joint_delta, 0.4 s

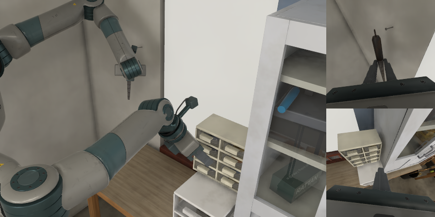R joints 93 41 -91 96 -111 60 -139, 789 -185 1178, 58 22 -78, 35 -94 0, 0. L joints 112 38 -135 110 -105 115 155, 552 483 1159, -7 89 -45, 100 4 -7, 24. Torso joints 841. Camera 607 -920 1806, 6 85 -52, 100 -7 0

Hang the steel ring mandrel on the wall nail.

R500501500502500500501500 L490499504420524501463476
